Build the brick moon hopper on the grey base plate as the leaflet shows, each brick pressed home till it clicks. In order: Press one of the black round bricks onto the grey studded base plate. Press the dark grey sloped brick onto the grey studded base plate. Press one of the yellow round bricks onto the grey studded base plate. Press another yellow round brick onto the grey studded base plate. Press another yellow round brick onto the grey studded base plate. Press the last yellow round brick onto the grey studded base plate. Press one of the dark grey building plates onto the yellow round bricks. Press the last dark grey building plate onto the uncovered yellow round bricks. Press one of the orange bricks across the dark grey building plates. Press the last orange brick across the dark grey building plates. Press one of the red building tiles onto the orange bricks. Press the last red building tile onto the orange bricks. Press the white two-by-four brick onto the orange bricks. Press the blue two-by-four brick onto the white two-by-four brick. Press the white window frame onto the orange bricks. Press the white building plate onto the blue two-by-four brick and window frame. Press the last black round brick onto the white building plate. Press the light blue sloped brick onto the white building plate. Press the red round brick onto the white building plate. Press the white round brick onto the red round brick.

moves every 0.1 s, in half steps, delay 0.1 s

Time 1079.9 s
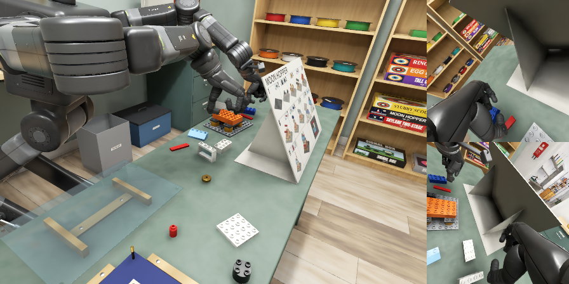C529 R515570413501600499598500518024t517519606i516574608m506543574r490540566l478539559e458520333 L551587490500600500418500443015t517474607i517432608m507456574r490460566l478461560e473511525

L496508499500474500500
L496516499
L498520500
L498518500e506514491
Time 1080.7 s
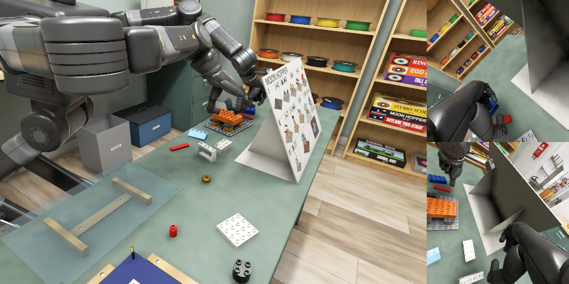C529 R515570413501600499598499518024t517519606i516574608m506543574r490540566l478539559e458520333 L551591490500600500432500427015t517474607i517432608m507456574r490460566l478461560e475513519

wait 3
L496494499t500495500i500505500
L494484499
L494464499500508500500i500505500
L492452498500520500500t500498500i501505500
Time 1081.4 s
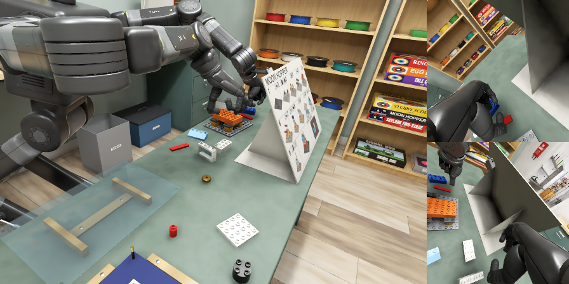C529 R515570413501600499598500518024t517519606i516574608m506543574r490540566l478539559e458520333 L551590490500600500432500427010t517471607i518436608m507456574r490460566l478461560e475512519

L489456502500538500500i501505500
L487470504500552500500t500498500i501505500e477488553
L487486506500560500500t500497500i500505500e474498560
L485494505500564500500t500496500i500505500e471506564
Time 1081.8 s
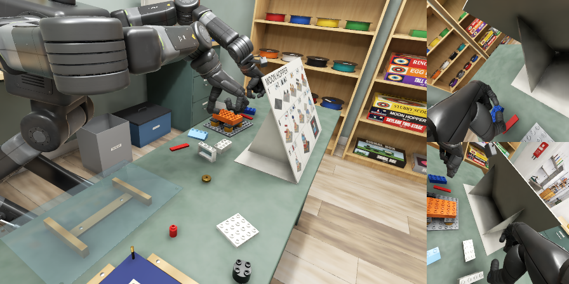C529 R515570413501600499598500518024t517519606i516574608m506543574r490540566l478539559e458520333 L549582491500600500417500445004t517468607i519441608m507456574r490460566l478461560e471507527

L483500505500566500500t500496500i500505500e471516564
L485498505498568500500i501505500e473514556
L483500505498568500500t500497500
L483502505500568500500t500497500
